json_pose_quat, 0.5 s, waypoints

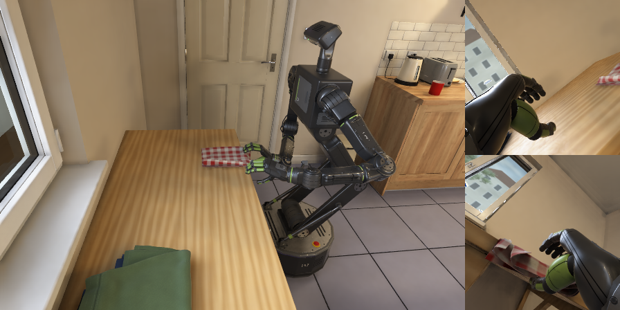R 366 59 803, 98 -1 -21, 21 1 98, 53, tips 15 14 124, 21 81 125, 4 84 125, -12 82 122, -27 83 111. L 410 383 914, 67 -33 -66, -60 29 -75, 54, tips 15 -12 124, 21 -82 125, 4 -82 125, -13 -82 121, -28 -84 109. Base. Camera 690 1320 1574, -17 -85 -51, -99 16 5
{"right": {"position": [0.366, 0.059, 0.803], "rotation": [0.449, 0.549, 0.551, 0.440], "gripper": 0.053, "thumb": [0.015, 0.014, 0.124], "index": [0.021, 0.081, 0.125], "middle": [0.004, 0.084, 0.125], "ring": [-0.012, 0.082, 0.122], "little": [-0.027, 0.083, 0.111]}, "left": {"position": [0.410, 0.383, 0.914], "rotation": [0.217, -0.484, 0.773, -0.348], "gripper": 0.054, "thumb": [0.015, -0.012, 0.124], "index": [0.021, -0.082, 0.125], "middle": [0.004, -0.082, 0.125], "ring": [-0.013, -0.082, 0.121], "little": [-0.028, -0.084, 0.109]}, "base": [0.000, 0.000, 0.000]}

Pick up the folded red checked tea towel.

{"right": {"position": [0.362, 0.059, 0.808], "gripper": 0.042, "thumb": [0.015, 0.019, 0.124], "index": [0.021, 0.074, 0.125], "middle": [0.004, 0.077, 0.125], "ring": [-0.012, 0.075, 0.122], "little": [-0.028, 0.077, 0.109]}, "left": {"rotation": [0.215, -0.482, 0.775, -0.349], "gripper": 0.055, "thumb": [0.015, -0.013, 0.124], "ring": [-0.013, -0.081, 0.121], "little": [-0.028, -0.083, 0.109]}}
